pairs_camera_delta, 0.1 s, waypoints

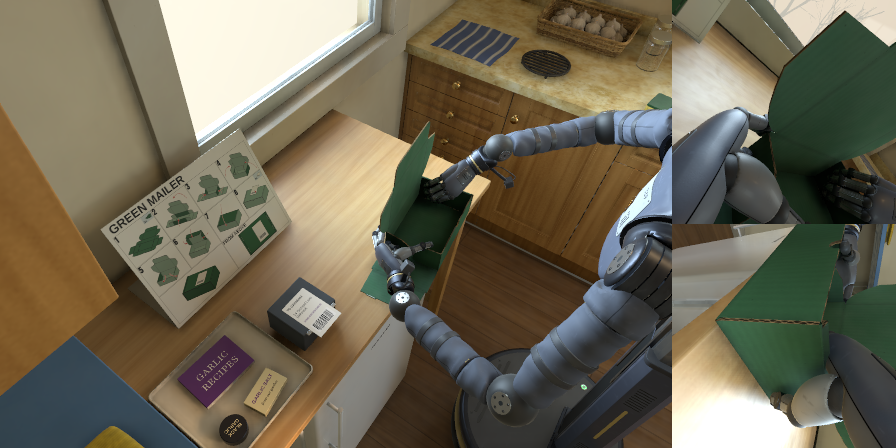R 285 -87 1448, -55 20 81, -54 66 -52, 3, tips 15 41 124, 19 59 124, 4 60 124, -12 60 121, -27 61 109. L 176 24 1299, 54 -59 60, 84 39 -37, 96, tips 19 29 116, 22 -108 124, 4 -102 126, -10 -40 66, -23 -39 59. Base. Camera 1957, 0 -65 -76

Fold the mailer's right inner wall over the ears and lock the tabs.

R: position x=+0 y=+0 z=+0 rotation rx=-0.1 ry=-0.3 rz=+1.1 grip=-3 thumb thumb_x=+6 thumb_y=+39 thumb_z=-25 index index_x=+1 index_y=-18 index_z=-8 middle middle_x=+1 middle_y=-8 middle_z=-3 ring ring_x=+0 ring_y=-3 ring_z=-1 little little_x=+0 little_y=+0 little_z=+0 | L: position x=-5 y=-1 z=+7 rotation rx=+0.6 ry=+0.5 rz=+2.2 thumb thumb_x=-13 thumb_y=-2 thumb_z=-1 index index_x=+0 index_y=-1 index_z=-1 middle middle_x=+0 middle_y=+0 middle_z=+0 ring ring_x=+0 ring_y=+0 ring_z=+1 little little_x=+0 little_y=+0 little_z=+1 | base forward=+0 left=+0 turn_left=+0.0
